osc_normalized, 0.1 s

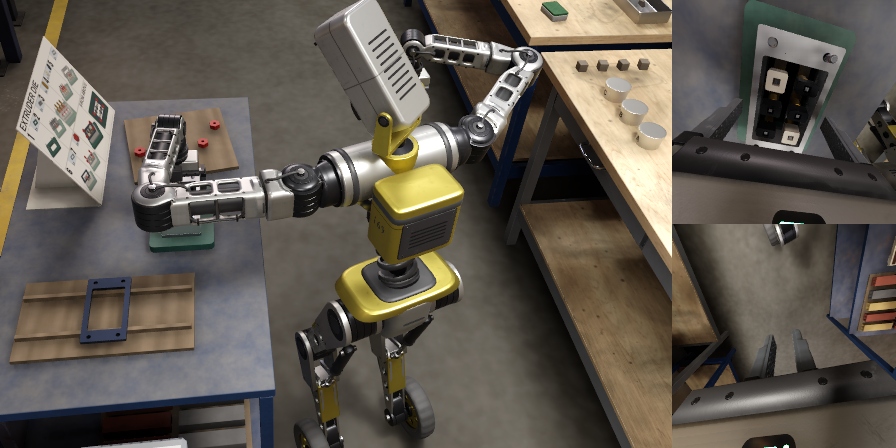R 361 -239 183, 0 0 -100, 21 98 0, 24. L 384 398 91, 0 0 -100, -32 -95 0, 110. Base. Camera -938 706 1320, 61 -36 -71, -45 -89 6

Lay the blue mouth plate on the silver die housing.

[0.000, 0.000, 0.000, 0.000, 0.000, 0.000, 0.57, -0.060, 0.066, 0.058, 0.000, 0.000, 0.000, -1.00, 0.000, 0.000, 0.000]
